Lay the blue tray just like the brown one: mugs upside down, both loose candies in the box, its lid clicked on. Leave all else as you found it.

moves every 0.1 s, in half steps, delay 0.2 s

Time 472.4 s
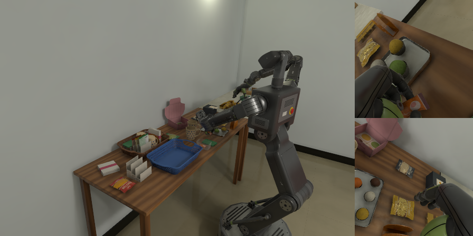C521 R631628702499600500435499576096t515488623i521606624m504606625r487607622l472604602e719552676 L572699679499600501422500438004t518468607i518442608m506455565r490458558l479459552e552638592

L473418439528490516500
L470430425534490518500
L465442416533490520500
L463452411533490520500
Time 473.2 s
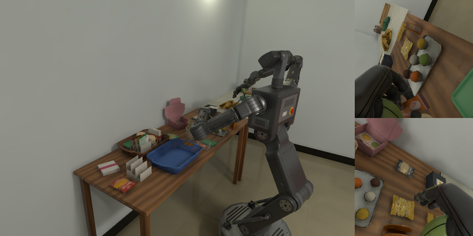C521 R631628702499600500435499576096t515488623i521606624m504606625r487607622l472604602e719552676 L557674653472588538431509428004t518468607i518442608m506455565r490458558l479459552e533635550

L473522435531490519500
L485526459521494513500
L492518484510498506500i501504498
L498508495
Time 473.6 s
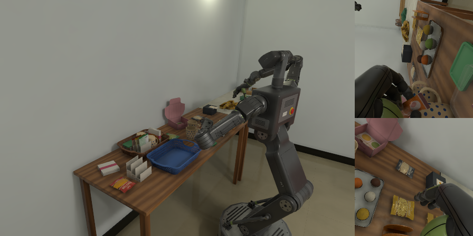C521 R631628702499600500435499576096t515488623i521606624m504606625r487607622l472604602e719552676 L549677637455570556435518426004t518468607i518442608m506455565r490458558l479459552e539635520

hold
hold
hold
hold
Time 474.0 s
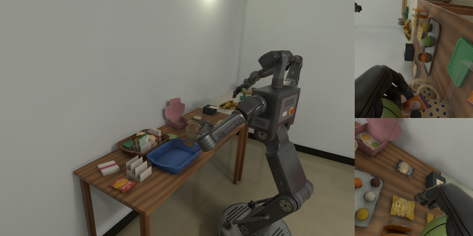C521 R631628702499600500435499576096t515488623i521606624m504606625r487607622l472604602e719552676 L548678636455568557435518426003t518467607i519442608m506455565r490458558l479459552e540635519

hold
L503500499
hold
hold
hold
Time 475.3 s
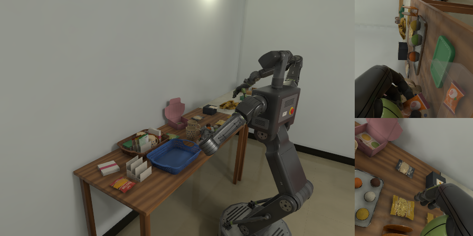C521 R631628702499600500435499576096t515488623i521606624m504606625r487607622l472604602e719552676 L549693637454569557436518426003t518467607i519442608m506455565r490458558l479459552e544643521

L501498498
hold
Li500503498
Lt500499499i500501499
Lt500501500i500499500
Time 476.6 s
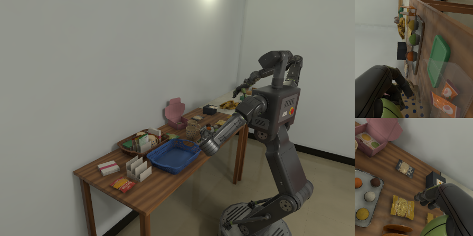C521 R631628702499600500435499576096t515488623i521606624m504606625r487607622l472604602e719552676 L549693637454569557436518426021t517479607i517428608m506456572r490460563l478460556e545643521

Lr500500502
Ll500500502
Lr500500501
hold
L501496498l501501501
L501482498
L501464498
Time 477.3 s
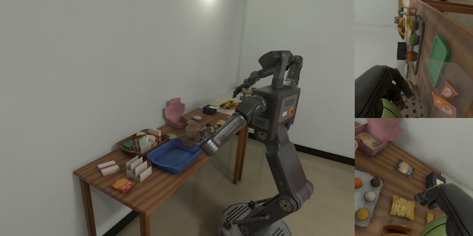C521 R631628702499600500435499576096t515488623i521606624m504606625r487607622l472604602e719552676 L549693637454569557436518426020t516478606i517429608m506456574r490460566l478460559e545643521

L503448499
L502438501
L508432506492500494500
L516436513482500486500
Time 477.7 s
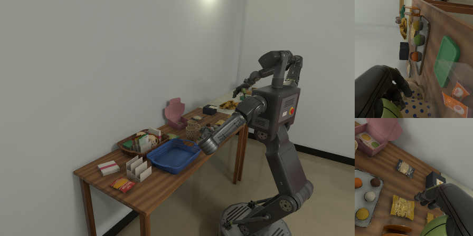C521 R631628702499600500435499576096t515488623i521606624m504606625r487607622l472604602e719552676 L549687637454569557436518426020t516478606i517429608m506456574r490460566l479461559e543641520

L531456526469500474500
L541480537461500469500
L550494542458502465500
L553502544456502465500
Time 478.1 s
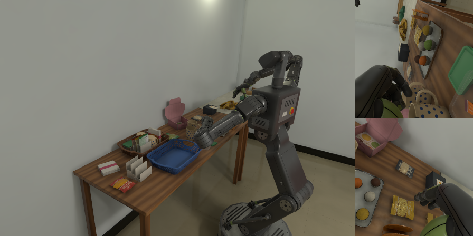C521 R631628702499600500435499576096t515488623i521606624m504606625r487607622l472604602e719552676 L553675641464582544438514423020t516478606i517429608m506456574r490460566l479461559e534634533

L550510542456502465500
L545514538458502465500
L533516529468500474500
L523516518477500482500
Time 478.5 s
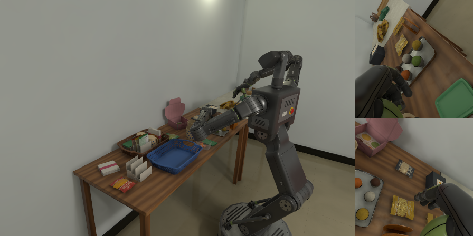C521 R631628702499600500435499576096t515488623i521606624m504606625r487607622l472604602e719552676 L565677650488598515439504421020t516478606i517429608m506456574r490460566l479461559e534635555

L510510506489500489500
L502502501497500497500
hold
hold
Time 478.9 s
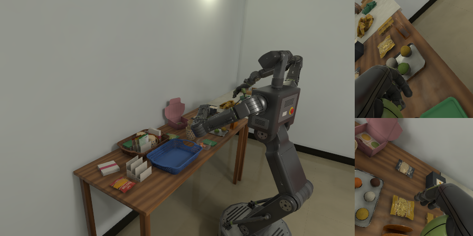C521 R631628702499600500435499576096t515488623i521606624m504606625r487607622l472604602e719552676 L570680653500600500439500420020t516478606i517429608m506456574r490460566l479461559e536636562

hold
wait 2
L498498499
hold
L499498497
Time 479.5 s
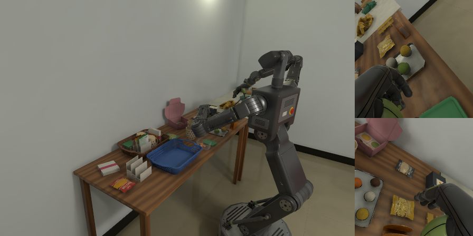C521 R631628702499600500435499576096t515488623i521606624m504606625r487607622l472604602e719552676 L569680653500600500439500420020t516478606i517429608m506456574r490460566l479461559e536636562

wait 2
Lt500501501i500499502m500500501
Lt501505509i500492511m499499512
Lt503517517i501479517m498486535
Lt500528516i504471514m499463547
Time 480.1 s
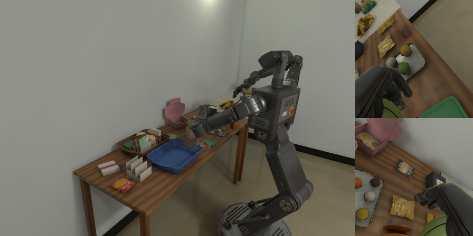C521 R631628702499600500435499576096t515488623i521606624m504606625r487607622l472604602e719552676 L569680653500600500439500420021t516478607i517428609m506457574r490460566l479461559e536636562

L501498498t500528508i507476505m501442538
Lt498519501m502455518
Lt498509498i504496499m501473502
Lm500488499
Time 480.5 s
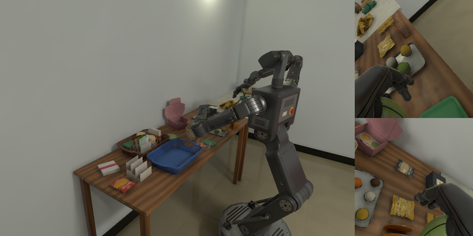C521 R631628702499600500435499576096t515488623i521606624m504606625r487607622l472604602e719552676 L569680653500600500439500420086t517507624i521397625m505413625r490460566l479461559e536636562

hold
L501510498t499493501i500505500m500504500
L501528498i500505501m500506501
L502552496i500506500m500506500
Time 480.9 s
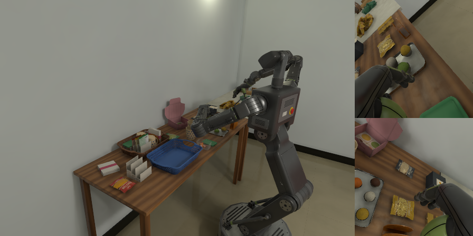C521 R631628702499600500435499576096t515488623i521606624m504606625r487607622l472604602e719552676 L569681653500600500439500420096t515511623i524396625m506396625r490460566l479461559e536637562

L501570498500502500500t500494501i500502500
L501576498t500499500
L501568498
L501554498t500502500
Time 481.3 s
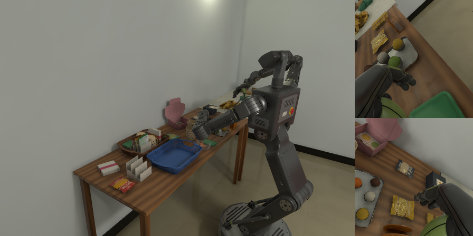C521 R631628702499600500435499576096t515488623i521606624m504606625r487607622l472604602e719552676 L569693653500600499439500421086t515503624i524402625m506402625r490460566l479461559e538640562

L501540498
L499530497
L501522498
L501514498
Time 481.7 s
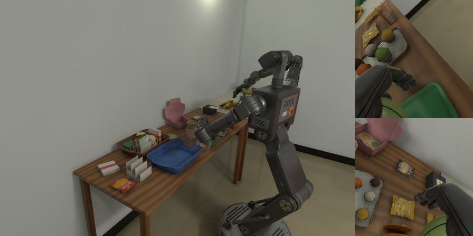C521 R631628702499600500435499576096t515488623i521606624m504606625r487607622l472604602e719552676 L569705653500600500439499421088t515505624i524402625m506402625r490460566l479461559e542646562

hold
Lm500498501
L500512496498500499500t500499500m500498502
Lm500497502
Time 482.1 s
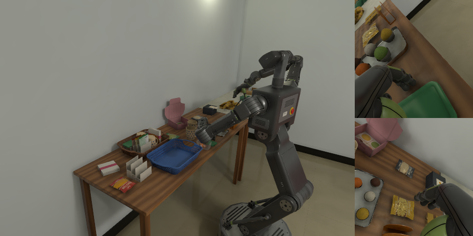C521 R631628702499600500435499576096t515488623i521606624m504606625r487607622l472604602e719552676 L570705654500600501439501421088t515506624i524402625m506403624r490460566l479461559e542646562

Lt500498500
L499510493m499496501
L500506496t500497500m499495501
L500504496t500493500i500505500m500505500
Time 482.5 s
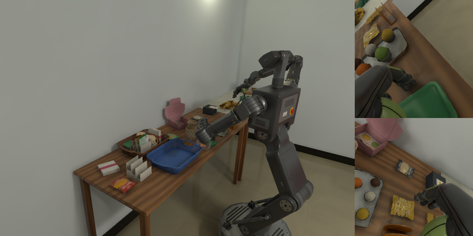C521 R631628702499600500435499576096t515488623i521606624m504606625r487607622l472604602e719552676 L569705654501600501439502421088t515506624i524402625m507404625r490460566l479461559e542646562

hold
Lt500493500i500505500
Lt500492500i500505500m500505500
Lt500492501i500505500m499506501
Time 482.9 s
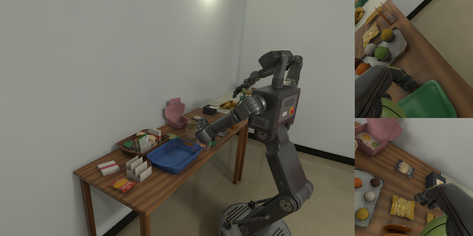C521 R631628702499600500435499576096t515488623i521606624m504606625r487607622l472604602e719552676 L569705654500600501439501421081t515502624i523407625m507404625r490460566l479461559e542646562

Lt500492501i500505500
Lt500496500i500501500m500506500
Lt500498500m500505500
Lm500505500
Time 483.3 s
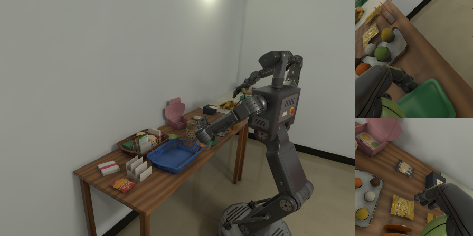C521 R631628702499600500435499576096t515488623i521606624m504606625r487607622l472604602e719552676 L569705654500600501439501421074t515498624i524410625m506407625r490460566l479461559e542646562

Lm500505500
hold
Lm500505500
Lt500495501i500502501m500501501
Lt500490501i500504501m500503501r500500498l500500499
Lt500486500i500506500m500505500r500500497l501500497
Lt500487500
Lr500500497
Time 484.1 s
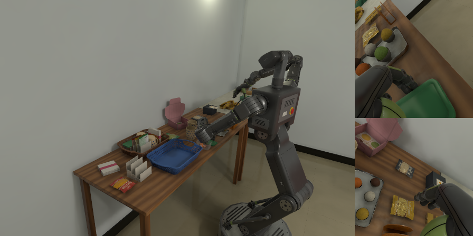C521 R631628702499600500435499576096t515488623i521606624m504606625r487607622l472604602e719552676 L569705654500600501439501421073t515498624i524410626m506410625r490460566l479461559e542646562

Lr500500497l501500497
hold
Lr500500497
Lr500500497l500500498
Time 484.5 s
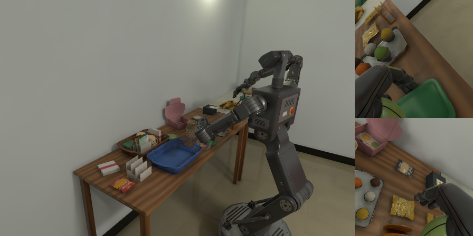C521 R631628702499600500435499576096t515488623i521606624m504606625r487607622l472604602e719552676 L569705654500600500439500421071t515497624i524411625m507410625r490460562l479461556e542646562

L500500496t501489500m500504500l500500498
L500488496t501490500i499504500r500499498l500499498
L500470496t501491500
L501450498t501492500
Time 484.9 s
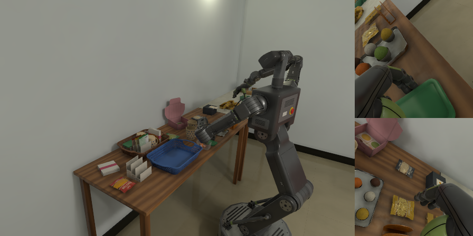C521 R631628702499600500435499576096t515488623i521606624m504606625r487607622l472604602e719552676 L569704653500600500439500421071t515496624i524410625m507410625r491460558l479461553e542646562

L500434496r499498500l500499500
L495420491500498500500t500493501e476466496
L488410488500496500500m500503500
L478408485500494500500
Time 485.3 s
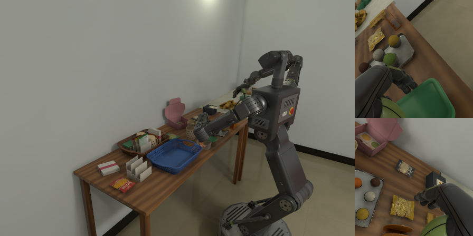C521 R631628702499600500435499576096t515488623i521606624m504606625r487607622l472604602e719552676 L569691653500600500439500421072t515497624i523410625m507410625r490458558l479459552e538641561

L469412476500494500500i500503500l500500501
L458420470500492500500
L450452464500490500500
L444502462498488499500
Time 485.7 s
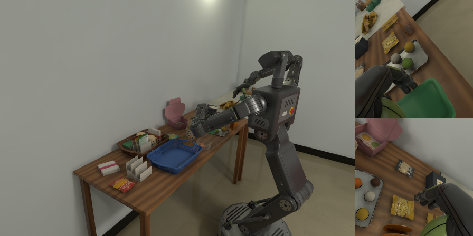C521 R631628702499600500435499576096t515488623i521606624m504606625r487607622l472604602e719552676 L562673649500600501443500418072t515497625i523410625m507410625r490458558l478459553e532632556

L452536469498490499500
L471544481500494500500
L489532491
hold
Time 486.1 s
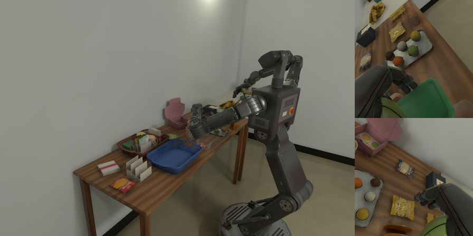C521 R631628702499600500435499576096t515488623i521606624m504606625r487607622l472604602e719552676 L552677643500600500449500414072t515497625i523410625m507410625r490458558l478459553e532632549

hold
hold
L501498498
L506504490498500504500
L515516474497500512500
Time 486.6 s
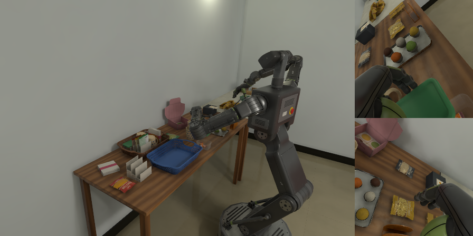C521 R631628702499600500435499576096t515488623i521606624m504606625r487607622l472604602e719552676 L552679642500600500449500414072t515497625i523410625m507410625r490458558l478459553e532633548

L522526462497500518500
L526530459497500518500
L520526467496500514500
L510524480499500508500
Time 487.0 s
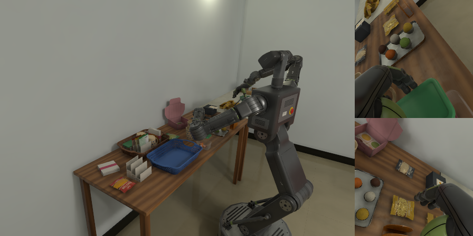C521 R631628702499600500435499576096t515488623i521606624m504606625r487607622l472604602e719552676 L555683637491600498450494414072t515497625i523410625m507410625r490458558l478459553e533633543

L503520493
L501518498
L496510498
L493504495
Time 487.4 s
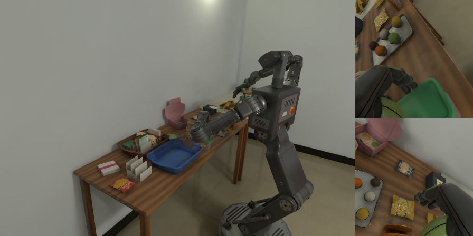C521 R631628702499600500435499576096t515488623i521606624m504606625r487607622l472604602e719552676 L557689633485599497450490414072t515497625i523410625m507410625r490458558l478459553e534635542

L492498494t499493500i500504501r500500501
L491498496
L491498496
L491500496501500498500
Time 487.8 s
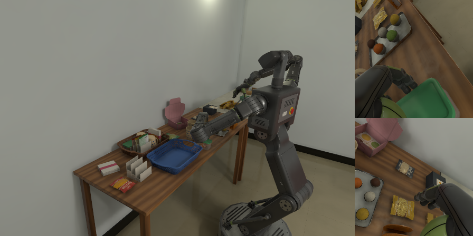C521 R631628702499600500435499576096t515488623i521606624m504606625r487607622l472604602e719552676 L556690633486599497450490414072t515497625i524410625m507410625r490458558l478459553e534635541

L493500497502500494500
L495502496504500491500
L495504496504500491500
L495504496504500491500
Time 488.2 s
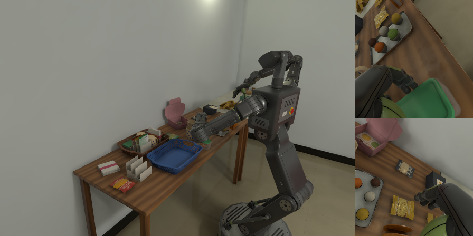C521 R631628702499600500435499576096t515488623i521606624m504606625r487607622l472604602e719552676 L554690633487599498450492414072t514497624i524410626m507410625r490458559l478459553e533634540

L494504498504500491500
L496504498504500491500
L497502497502500494500t501493500
hold
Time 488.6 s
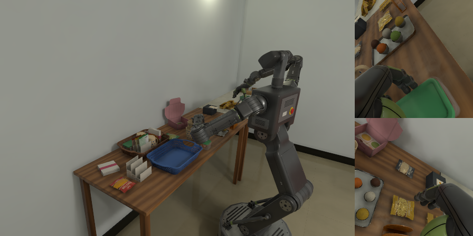C521 R631628702499600500435499576096t515488623i521606624m504606625r487607622l472604602e719552676 L553691632495600501449498414072t514497624i524410626m507410625r490458559l478459553e534634538

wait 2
Lt501497500i500502500m500502500
Lt499500500i500501500m500501500
Lt500502500i500498500m500498500
Lt500504500i500495500m500495500
Lt500504500i500495500m500495500
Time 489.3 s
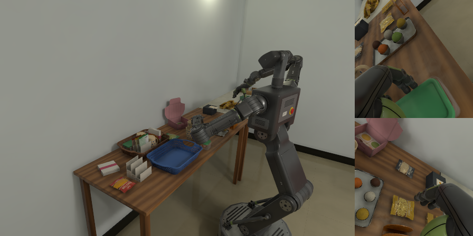C521 R631628702499600500435499576096t515488623i521606624m504606625r487607622l472604602e719552676 L552692632497600502449500414073t515498624i524410626m507410625r490458559l478459553e534635537

Li500496500m500496500
Li500498500
Li500498500
L503494499
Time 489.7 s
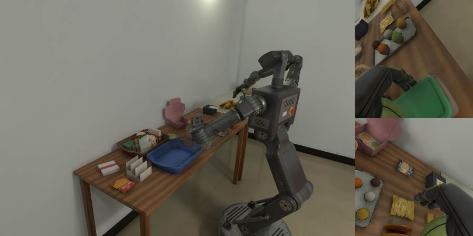C521 R631628702499600500435499576096t515488623i521606624m504606625r487607622l472604602e719552676 L552692632497600502449500414083t514503624i524405626m507404625r490458559l478459553e534635537

L503486499499500497500e494490504
L502480501498500495500i500501500r500501501l500501501
L500480500r500502503l500500502
L500484500499500497500r500501505l500500503
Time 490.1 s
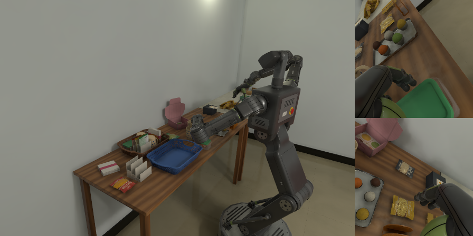C521 R631628702499600500435499576096t515488623i521606624m504606625r487607622l472604602e719552676 L553690632499600501449500414084t514503624i524403626m507404625r490458559l478459553e533633538

L501492498l500500503
Lr500499503
Lt501492500i500505499m500506500r500500503l501501503
Lt501486500i500511499m500512500
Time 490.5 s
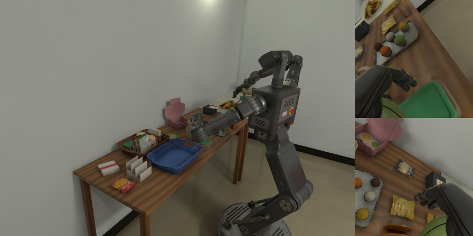C521 R631628702499600500435499576096t515488623i521606624m504606625r487607622l472604602e719552676 L552688632500600500449500414083t514503624i524405626m507404625r490459564l478460557e533632538

Lt501486500i500511500m500512500l501501502
Lt500488500i500512500m500512500
Lt500496500i500504500m500501500r500500499
Lt500497500i500504500m500504500r500501500
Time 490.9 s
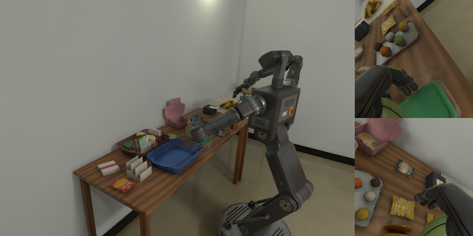C521 R631628702499600500435499576096t515488623i521606624m504606625r487607622l472604602e719552676 L553688632500600500449500414056t515488624i524417625m507417625r490459566l479461559e533633538

Lt500497500r500500499
Lt500492499i500504500m500506499r500500498l500500498
Lt500499500i500501500m500501500r500499500l501500500
Lt500494500i500504500m500503500r500500499l500500499
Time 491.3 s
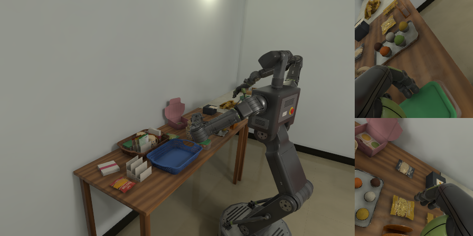C521 R631628702499600500435499576096t515488623i521606624m504606625r487607622l472604602e719552676 L553688632500600500449500414048t515484624i524421625m507421625r490460565l479461559e533633538

Lt500503501i500500501m500499501r500500501l500500501
L501504498i500499500l500500501
L501512498i500499500
L501514498
L501510498
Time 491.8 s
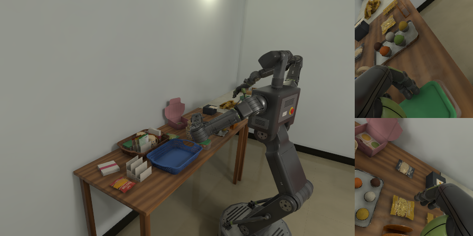C521 R631628702499600500435499576096t515488623i521606624m504606625r487607622l472604602e719552676 L553689632500600500449500414046t515483624i524422626m507422626r490460566l479461559e533633538

L501514498i500499500
L501518498
L500522496
L500526496t499499500m499498500
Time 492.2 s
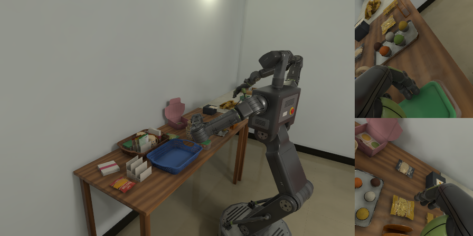C521 R631628702499600500435499576096t515488623i521606624m504606625r487607622l472604602e719552676 L553689633500600501450501414047t515486624i524423625m507423625r490460566l479461560e533633538

Li500497501
hold
Li500496501
Lt499498500
Lt499497500i500495501m501500500
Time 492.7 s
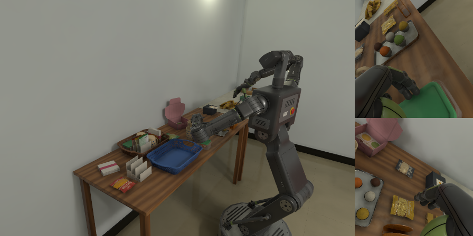C521 R631628702499600500435499576096t515488623i521606624m504606625r487607622l472604602e719552676 L553689633500600501450501414048t515486624i524424625m506421625r490460566l479461560e533634539

L499516493
L499506493i499494501
L500496496
L501486498t499505500i500489500m500494500
L501486498t500519500i500479499m500483500
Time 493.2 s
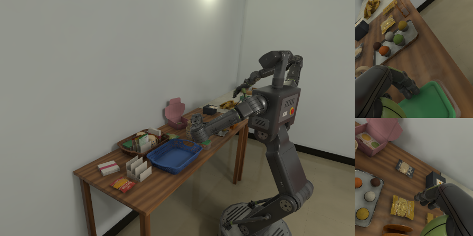C521 R631628702499600500435499576096t515488623i521606624m504606625r487607622l472604602e719552676 L553689632500600500449500414048t515484624i523420626m507421625r490460566l479461560e533633538

Lt500521500i501483499m500481500
Lt501516500i500491499
hold
hold
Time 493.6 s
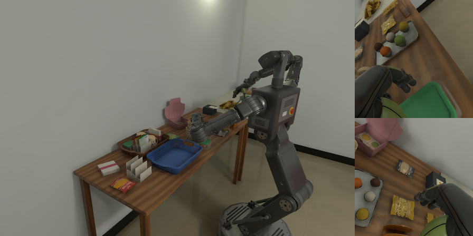C521 R631628702499600500435499576096t515488623i521606624m504606625r487607622l472604602e719552676 L553688632500600500449500414083t514501625i524401625m507405625r490460566l479461560e533633538

L501500498
L501508498
L501518498
L503522499
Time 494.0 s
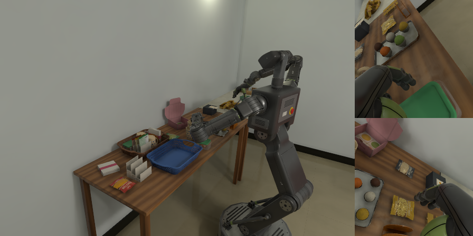C521 R631628702499600500435499576096t515488623i521606624m504606625r487607622l472604602e719552676 L553688632500600500449500414088t515505625i523402625m507402625r490460566l479461560e533633538

L501520498
L501512498
hold
hold
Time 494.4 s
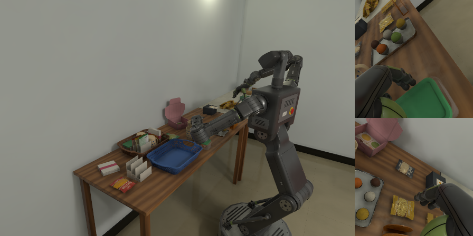C521 R631628702499600500435499576096t515488623i521606624m504606625r487607622l472604602e719552676 L553693632500600500449500414088t515505625i523402625m507402625r490460566l479461560e534634538

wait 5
Lt500496500i500506500m500505500
hold
Lt500496500i500506500m500505500
Lt500496499i500506500m500505500
